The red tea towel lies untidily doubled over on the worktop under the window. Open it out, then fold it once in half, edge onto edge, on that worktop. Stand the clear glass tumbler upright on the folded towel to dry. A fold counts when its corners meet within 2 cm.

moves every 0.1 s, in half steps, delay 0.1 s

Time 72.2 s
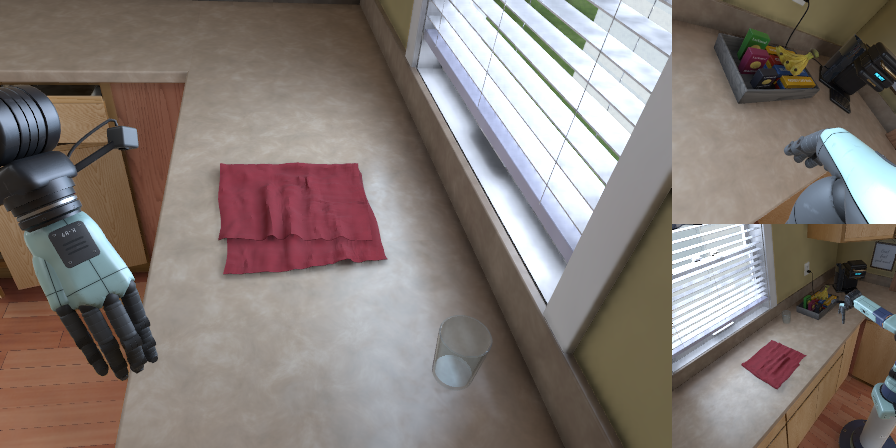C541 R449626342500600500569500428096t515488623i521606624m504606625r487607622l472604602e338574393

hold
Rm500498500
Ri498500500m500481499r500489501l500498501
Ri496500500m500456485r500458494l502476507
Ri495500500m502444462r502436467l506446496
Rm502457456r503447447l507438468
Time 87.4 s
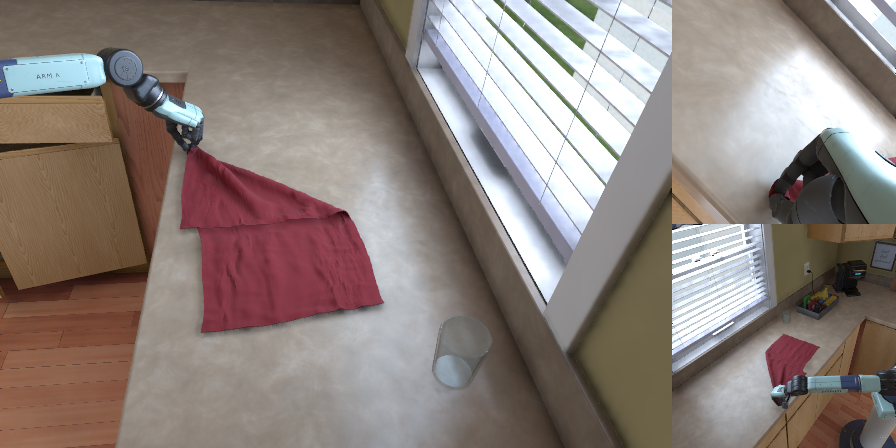C541 R431673507500600500595500532000t516540622i517554623m507545563r490543556l478542550e333608434

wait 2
Rt500503499i500497499m500500502r500499502l500499501
Rt500493501i499506501m500500504r500499503l501499503
Rt499487502i498513502m500498508r500497508l501498508
Rt499485502i498514502m499499509r500499505l501498505
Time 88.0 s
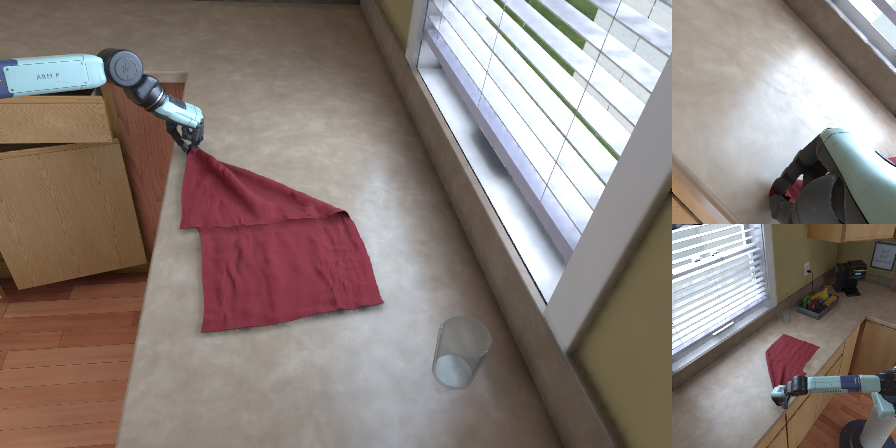C541 R431673507500600500595500532000t515538623i516556623m507545565r490542558l478541552e333608434

Rt500490501l500499503
Rt500496501i500503501m500500504r500500502l500500502
Rm500500502
Rr500500502
Rr500500502l501500501
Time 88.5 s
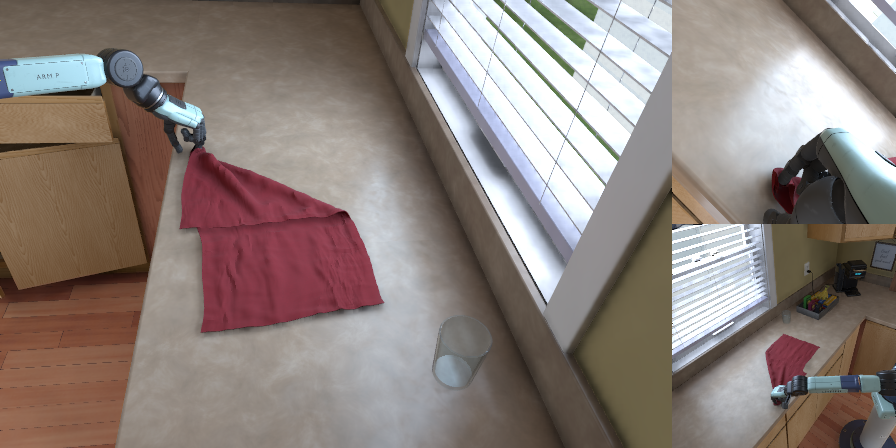C541 R431673507500600500595500532015t515525625i515568626m506543574r490541564l478539558e333608434

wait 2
R500496500l500500501
R500474500
R500450496500502500500t500503499i500497499e504482486
R502434480500514500500t501508498i501493498m500500499r500500499l500500499e496480486
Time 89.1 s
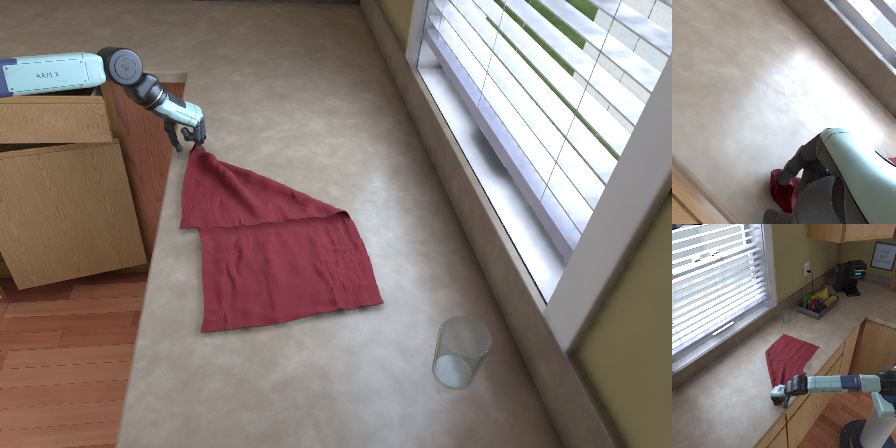C541 R431671507500600500595500532015t515526625i515568626m506543574r490541566l479539560e333608434

R506432462500530500500t500502500i500498500m500501500r500499500l501500500e488484489
R507448448500542500500t500505499i500495499m500500499l500500499
R509464441500548500500t501508498i501492498m500500497r500500497l500500498
R508476438500548500500t500498500i500501500m500500501r500500501l500500501
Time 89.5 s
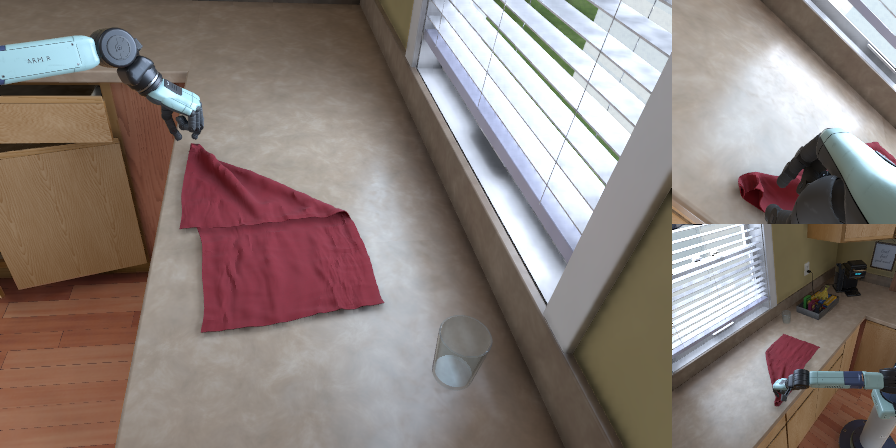C541 R432662502500600500598500517007t515531624i516563625m506543574r490540566l479539559e332605432

R509482436498550499500i499504501m500500501r500500501l500500501
R509484436498550499500
R509484436498550499500
R509484436500550500500
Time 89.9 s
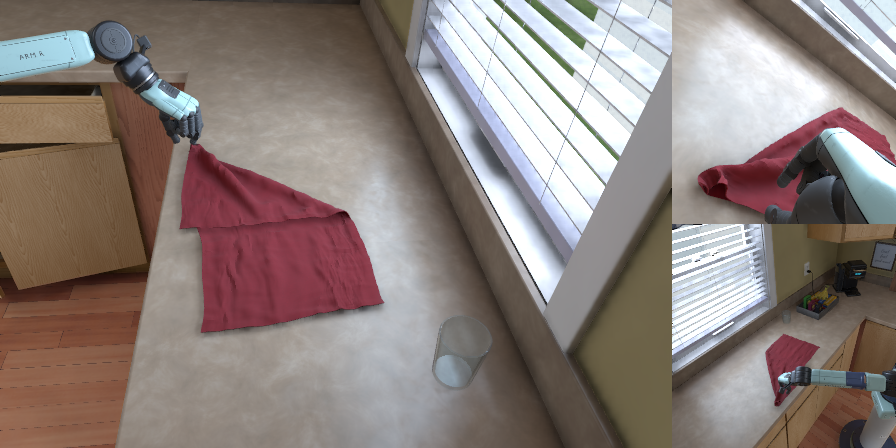C541 R434659492500600500600500491010t515528624i515564625m506543574r490540566l478539560e329606433

R509484436500550500500
R509486436500550500500
R509490436499550502500
R508496435499550502500
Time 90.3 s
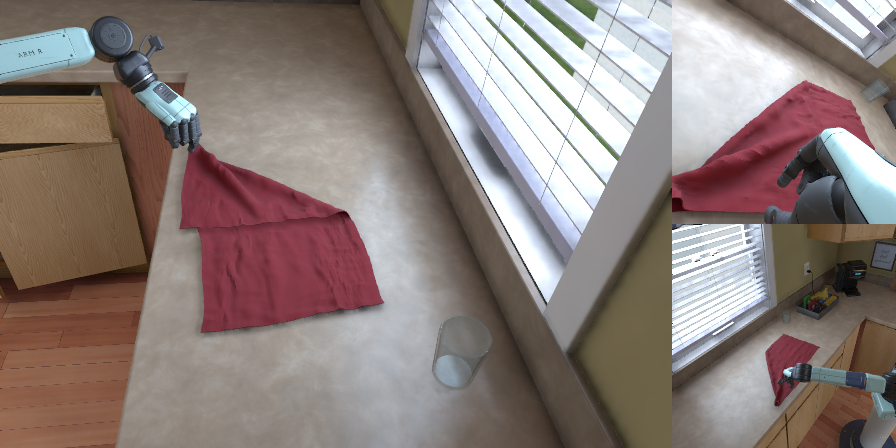C541 R435656482501600500593500465011t515528624i515564625m506543574r490540566l478539560e328608435

R508502435499550502500
R505508436498550499500
R505514436498550499500e511514509
R503518435498550499500
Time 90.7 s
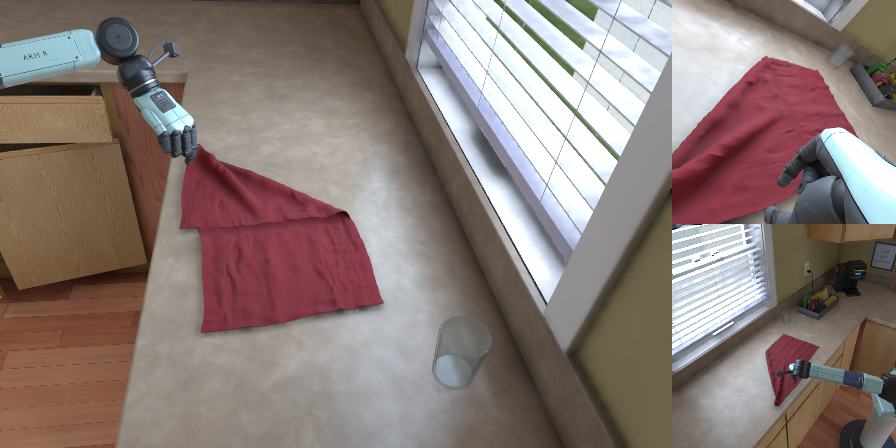C541 R436657472500600500581500441011t515528624i515564625m506543574r490540566l478539560e330611436

R503520435500550500500
R503520435500550500500
R504520433500552500500
R504522433499552502500
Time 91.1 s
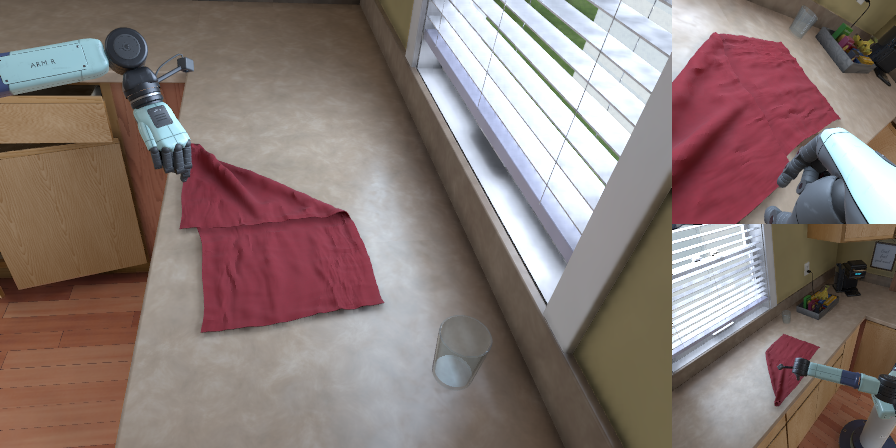C541 R437660461501600500562500421011t515528624i515564625m506543574r490540566l478539560e331613438

R503522435499550502500
R502520437500548500500
R503518439500546500500
R501516450500538500500
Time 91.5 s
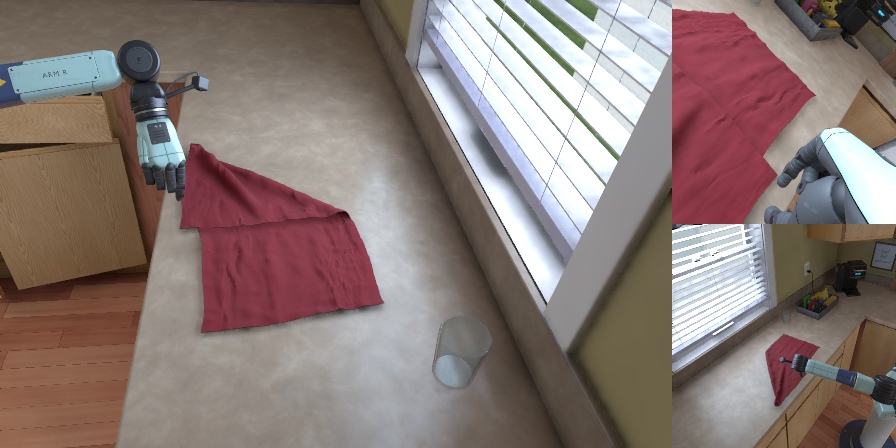C541 R437663451500600500538500408011t515528624i515564625m506543574r490540566l478539560e335616439

R501512462500530500500
R502508476
R501504487499510502500
R500502496
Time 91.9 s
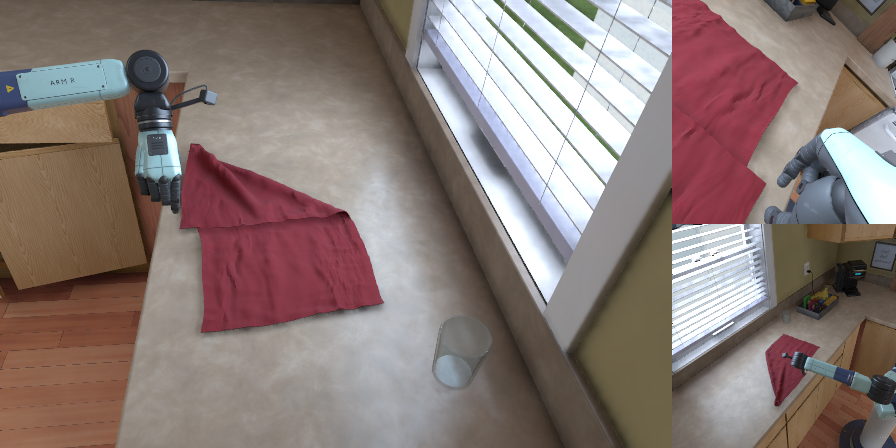C541 R438665445501600500524500403011t515528624i515564625m506543574r490540566l478539560e337618440

hold
hold
hold
R510518503
R517534507
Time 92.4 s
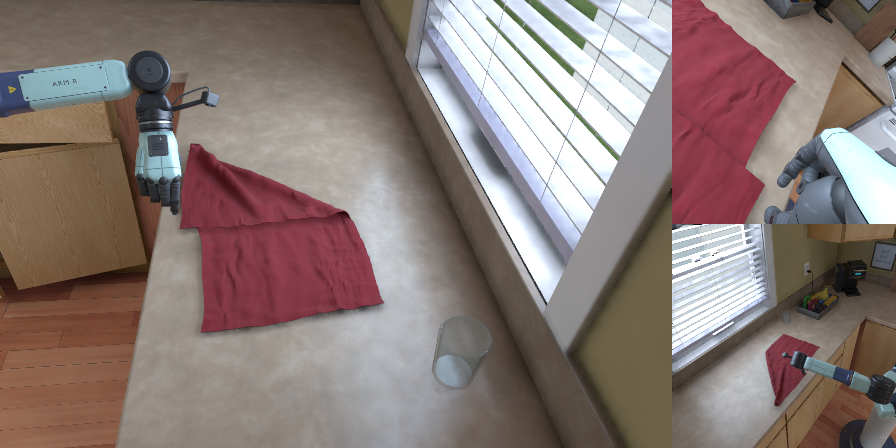C541 R438665445500600500522500403011t515528624i515564625m506543574r490540566l478539560e338618440

R518548508
R515548506
R507544504
R504536500
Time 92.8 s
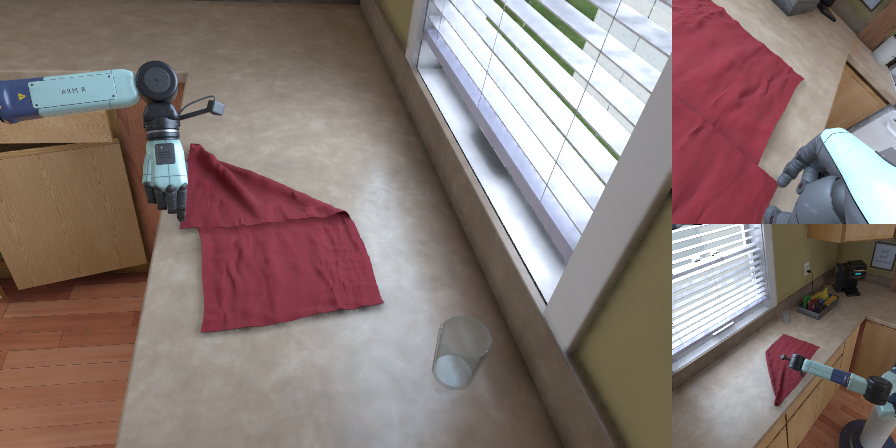C541 R440671446500600500522500403011t515528624i515564625m506543574r490540566l478539560e340621441

hold
R500512500501500498500
Ri500501500
Rt500502500i500499500
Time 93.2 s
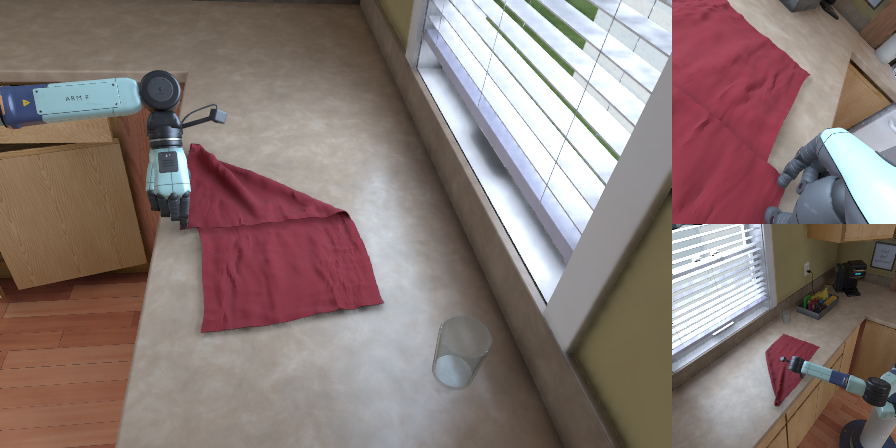C541 R440674446500600500522500403011t515528624i515564625m506543574r490540566l478539560e341623442

Rt501508498i501493498m500500498r500500498l501500498
Rt502514497i502487497m500500497r500500497
Rt502515496i502487496m500500497l501500497
Rm500500497r500500497
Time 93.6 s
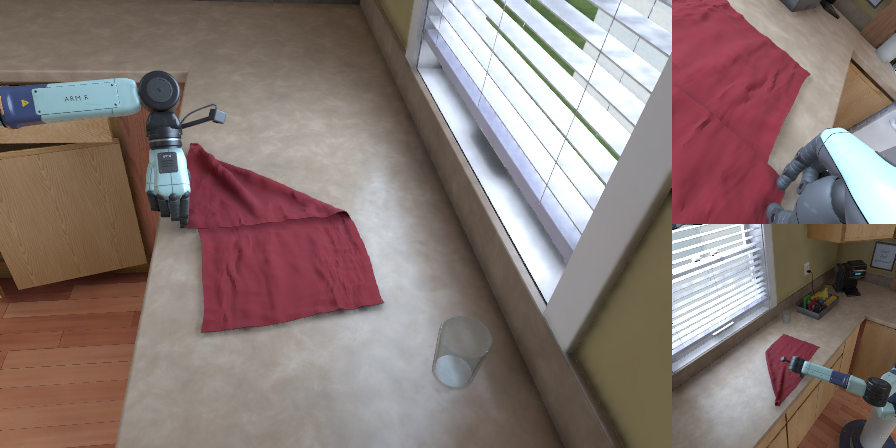C541 R440675446501600500522500403002t515534623i516558623m506543572r490540564l479539558e340623442

R500504500t501507498i501494498m500500497r500500497l501500497
Rm500500497
Rm500500497r500500497l500501498
Rt501507498i501493498m500500497l500500498
